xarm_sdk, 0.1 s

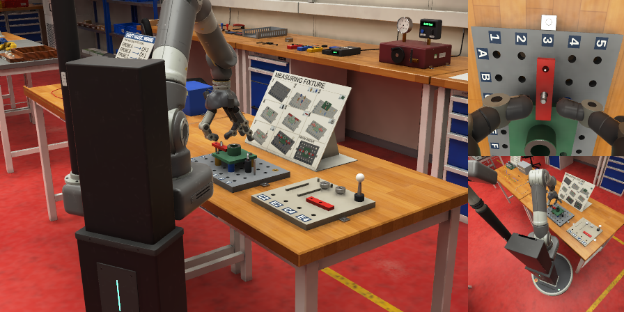R 600 113 94, -3 2 -100, 86 -51 -4, 25, tips 0 -27 159, 30 108 170, 0 21 161, -30 100 174. Base. Camera -1105 -778 674, 85 42 -32, 44 -90 -3
arm.set_servo_cartesian([600.3, 112.8, 94.2, -177.8, -0.1, 59.4])
arm.set_gripper_position(138)
arm.move_thumb(0.0, -26.6, 158.9)
arm.move_index(30.3, 108.1, 170.3)
arm.move_middle(0.0, 21.4, 160.6)
arm.move_ring(-30.3, 100.2, 174.3)
base.move(0.0, 0.0, 0.0)

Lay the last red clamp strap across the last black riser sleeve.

arm.set_servo_cartesian([590.1, 95.6, 105.7, -177.8, 0.0, 54.8])
arm.set_gripper_position(189)
arm.move_thumb(0.0, -30.0, 158.4)
arm.move_index(30.3, 116.5, 163.7)
arm.move_middle(0.0, 27.1, 159.7)
arm.move_ring(-30.3, 120.0, 161.1)
